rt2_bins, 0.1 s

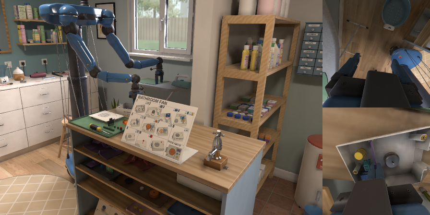R 542 -38 55, 0 0 -100, -99 -16 0, 5. L 391 624 121, 0 0 -100, 0 -100 0, 94. Base. Camera 1594 -1594 639, -45 84 -30, 88 47 2

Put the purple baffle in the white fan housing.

0 128 128 128 128 128 128 207 128 128 128 128 128 128 0 128 128 128
